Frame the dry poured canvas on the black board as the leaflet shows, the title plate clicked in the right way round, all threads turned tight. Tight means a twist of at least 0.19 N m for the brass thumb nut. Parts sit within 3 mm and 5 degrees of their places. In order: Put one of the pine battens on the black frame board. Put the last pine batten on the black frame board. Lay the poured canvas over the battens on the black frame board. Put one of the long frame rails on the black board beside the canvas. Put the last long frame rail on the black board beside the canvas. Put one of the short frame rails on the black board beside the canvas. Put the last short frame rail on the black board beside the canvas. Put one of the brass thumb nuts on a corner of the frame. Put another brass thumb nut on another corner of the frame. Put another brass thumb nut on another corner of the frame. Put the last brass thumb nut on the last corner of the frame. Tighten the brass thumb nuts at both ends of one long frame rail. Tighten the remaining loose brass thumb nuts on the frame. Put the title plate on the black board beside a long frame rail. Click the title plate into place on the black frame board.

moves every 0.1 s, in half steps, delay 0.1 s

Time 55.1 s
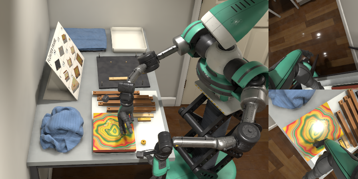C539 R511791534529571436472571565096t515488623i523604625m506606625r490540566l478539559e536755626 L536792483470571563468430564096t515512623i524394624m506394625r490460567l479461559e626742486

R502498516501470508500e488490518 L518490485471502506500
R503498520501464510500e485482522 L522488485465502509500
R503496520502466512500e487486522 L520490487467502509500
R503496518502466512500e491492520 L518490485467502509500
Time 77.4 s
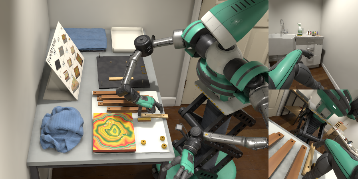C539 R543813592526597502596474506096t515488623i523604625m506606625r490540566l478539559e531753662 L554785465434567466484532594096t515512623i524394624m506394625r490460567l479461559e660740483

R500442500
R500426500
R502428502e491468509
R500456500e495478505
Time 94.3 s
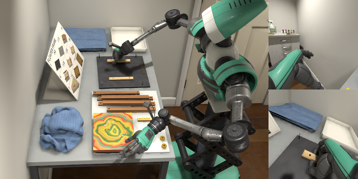C539 R487818713468595496488500599010t518529607i518563608m506544565r490543558l479541553e577742726 L510785503426567490516532593096t515512623i524394624m506394625r490460567l479461559e616740484

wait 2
R498500500
R498502500
R498504500
R500506500
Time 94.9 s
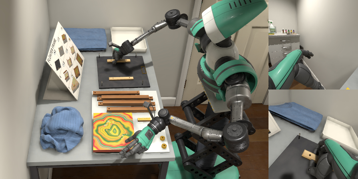C539 R487818713468595496488500599010t518529607i518563608m506544565r490543558l479541553e577742725 L510785502426567490516532593096t515512623i524394624m506394625r490460567l479461559e616740484

R500508500
R500508500
R500506500
R500506500
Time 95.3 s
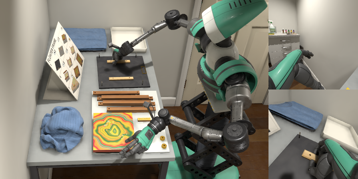C539 R487820713468595496488500599010t518529607i518563608m506544565r490543558l479541553e576743725 L510785503426567490516532593096t515512623i524394624m506394625r490460567l479461559e616740484

hold
R502502500
hold
hold
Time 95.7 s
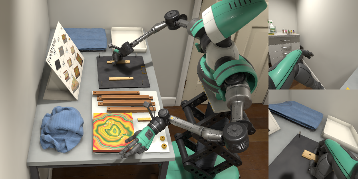C539 R487821713468595496488500599010t518529607i518564608m506544565r490543558l479541553e576743725 L510785502426567490516532593096t515512623i524394624m506394625r490460567l479461559e616740484

hold
R500500500t500501499i500498499
Rt500499500i500501500
hold
Rt500498500i500502500
Rt500497500i500502500
Rt499495501i499504500
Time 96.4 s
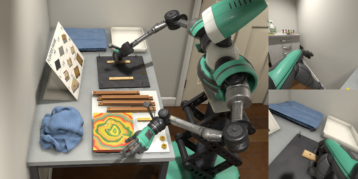C539 R487821713468595496488500599012t518528607i518565608m506544565r490543558l479541553e576743725 L510785502426567490516532593096t515512623i524394624m506394625r490460567l479461559e616740484

Rt499496500i499507500m500499504r500498503l500499502
Ri499506499m500500506r500498504
Rm500500506r500499502l500499505
Ri500500499m500500505r500500502
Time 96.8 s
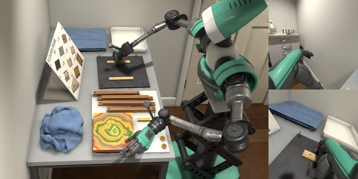C539 R487821713468595496488500599020t517523607i517572608m506544569r490541561l479540555e576743725 L510785502426567490516532593096t515512623i524394624m506394625r490460567l479461559e616740484

Ri500499500r500500502l500500504
Rm500500502
Rt500501500r500500502
Ri500499500m500500501r500500502
Rr500500502
Rr500500502
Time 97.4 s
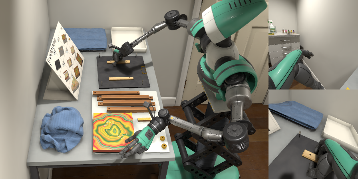C539 R487821713468595496488500599019t517523607i517571607m506543574r490541565l478539559e576743725 L510785502426567490516532593096t515512623i524394624m506394625r490460567l479461559e616740484

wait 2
R500470500
R500442500
R502428500
R502430500
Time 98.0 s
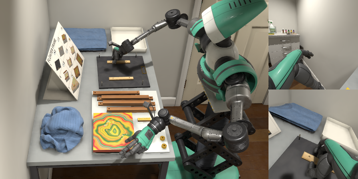C539 R487817713468595496488500599019t517524607i517570607m506543574r490541566l478539559e578742726 L510785503426567490517532593096t515512623i524394624m506394625r490460567l479461559e616740484

R500454502
hold
hold
hold
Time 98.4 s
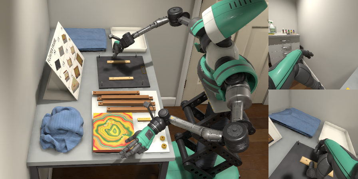C539 R487805713468595496488500599018t517524607i517570607m506543574r490541566l478539559e580739728 L510785502426567490516532593096t515512623i524394624m506394625r490460567l479461559e616740484

Ri500500501
Rt500497504i500504506m500500504
Rt500489513i501515515m499505523
Rt502476517i503526516m498528544
Rt498469511i504526509m498552543
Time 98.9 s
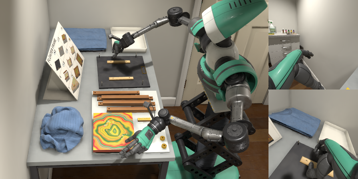C539 R487805713468595496488500599025t517520612i517577616m506543582r490541566l478539559e579739728 L510785503426567490516532593096t515512623i524394624m506394625r490460567l479461559e616740484

Rt498476503i506518501m501555525
Rm503534506
Rt499496499m502516500
hold
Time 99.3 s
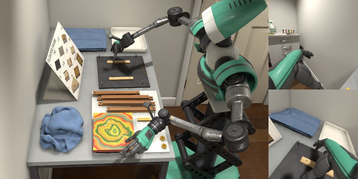C539 R487805713468595496488500599096t516489623i523604624m506600625r490541566l478539559e579739728 L510785503426567490516532593096t515512623i524394624m506394625r490460567l479461559e616740484

hold
hold
Ri500501500
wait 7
R502490471496500499500 L495504509511500490500
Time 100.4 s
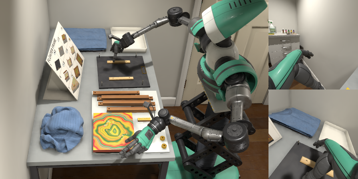C539 R487805713468595496488500599096t515488623i523606624m506606625r490541566l478539559e579739728 L510785503426567490516532593096t515512623i524394624m506394625r490460567l479461559e616740484

R502482443493498497500e482494490 L488508518519498479500
R501482421491498495500e471494484 L485508520525498474500
R503488407487498494500 L486508518525498474500
R504494400485498492500 L488508518525498476500
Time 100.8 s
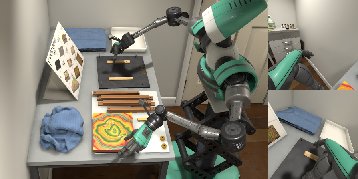C539 R488802702470595492487505599096t515488623i523606624m506606625r490541566l478539559e576738726 L508787506435576498518518597096t515512623i524394624m506394625r490460567l479461559e613740484

R503494398482498490500 L488506518525498476500
R504494400482498490500 L488508516525498476500
R502494401483498492500 L488508516525498476500
R502494401482498490500e460506461 L488508514525498478500
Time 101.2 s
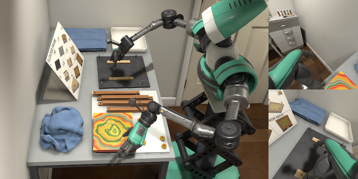C539 R489801683476595481486516598096t515488623i523606624m506606625r490541566l478539559e568741720 L506789509448585511518499598096t515512623i524394624m506394625r490460567l479461559e607740486

R504494400482498490500e462504461 L488508514527498478500
R504494400480498491500e464506459 L490508514527500478500
R504494400480498491500e465510457 L490508514527498478500
R502494401480498491500e467510454 L488508516527498478500
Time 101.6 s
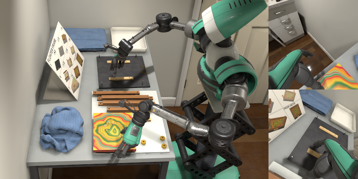C539 R490800660482593469487529595096t515488623i523606624m506606625r490541566l478539559e560742711 L504791513462589527514477596096t515512623i524394624m506394625r490460567l479461559e602740488

R502496401480498491500e469510452 L488510516527498480500
R502494401480498491500 L488510516527498480500
R504494400481498493500 L490510516527498480500
R504496400483498492500 L490510516527498480500
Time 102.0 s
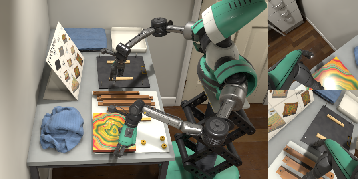C539 R491799638490589455488544589096t515488623i523606624m506606625r490541566l478539559e553744700 L502793517476586545507455589096t515512623i524394624m506394625r490460567l479461559e596742491

R504496400483496492500 L488512516527498480500
R504494400481498493500e479506442 L488514518528498482500
R504494400481498493500e481502440 L489514520526498484500
R504494402483498492500e483504436 L494508513517500489500
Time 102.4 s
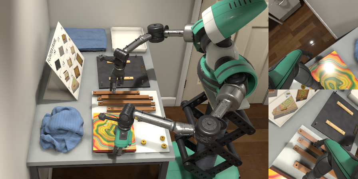C539 R492798615496582444490556582096t515488623i523606624m506606625r490541566l478539559e548747687 L500795521487577562498437578096t515512623i524394624m506394625r490460567l479461559e589744496

R504496404485498492500
R503496411487498494500
R505494421487498496500
R503496435490500497500
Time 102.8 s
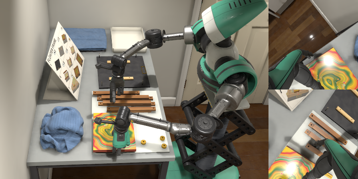C539 R493796591502574433493567574096t515488623i523606624m506606625r490541566l478539559e545748672 L499797524492571570493430571096t515512623i524394624m506394625r490460567l479461559e586745498

R501496451494500499500 L500500500
R500498474496500499500
hold
hold
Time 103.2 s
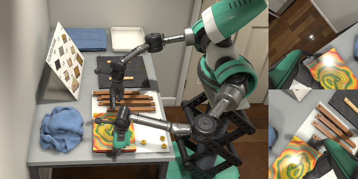C539 R494796580504571430494571571096t515488623i523606624m506606625r490541566l478539559e544748664 L499797524492571570493430571096t515512623i524394624m506394625r490460567l479461559e586745498

R502498502
hold
hold
hold
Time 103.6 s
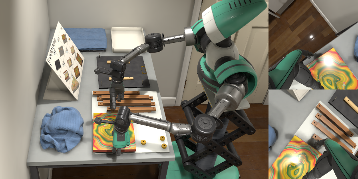C539 R494796580504570429494571570096t515488623i523606624m506606625r490541566l478539559e544749664 L499797524492571570493430571096t515512623i524394624m506394625r490460567l479461559e586745498

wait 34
R500510498 L499506506
R499522494 L497512510
R497526492 L498516512
R497524494 L496516513
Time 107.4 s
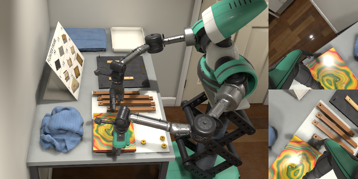C539 R494798580504570429494571570096t515488623i523606624m506606625r490541566l478539559e545749663 L499798525492571570493430571096t515512623i524394624m506394625r490460567l479461559e586745498

R500514498 L496516513
R502504500 L497516510
hold
L500502502
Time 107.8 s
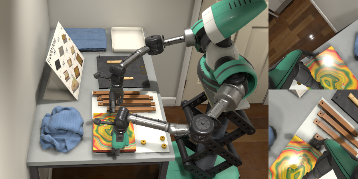C539 R493801579504570429494571570096t515488623i523606624m506606625r490541566l478539559e545751662 L498801527492571570493430571096t515512623i524394624m506394625r490460567l479461559e585747499

hold
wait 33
R499500496 L501500504
R501500494 L501500508502500500500
R501498492 L499500508
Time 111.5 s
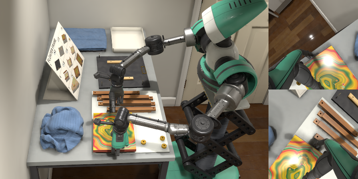C539 R493801579504570429494571570096t515488623i523606624m506606625r490541566l478539559e545751662 L498802528492571570493430571096t515512623i524394624m506394625r490460567l479461559e585747500

R501498492502502502500 L499498508
R501500492 L499498508
R503500492500500500500 L499500508e496492501
L501500508e496490499
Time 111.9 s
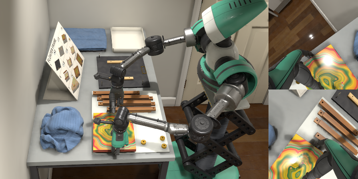C539 R493801577503571430494570571096t515488623i523607624m506608625r490541566l478539559e545750660 L498802529492571570493429571096t515512623i524393624m506392625r490460567l479461559e584747500

Ri500498501m500497501 Li500502501m500503501e498498500
Lm500504501
Ri500497501m500496501 Li500503501
Lm500505501
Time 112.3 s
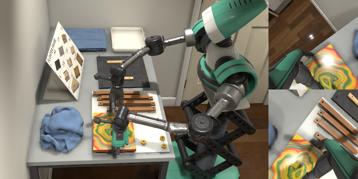C539 R493801577503571430494570571096t515488623i524608624m506609625r490541566l478539559e545750659 L498802530492571570493430571096t515512623i524392624m506391625r490460567l479461559e584746500

Ri500497501m500495501 Li500503501
Lm500506501
Rm500495501 Li500504501
R501494494 L499494506
R501482494i501498501 L499480506m500506502
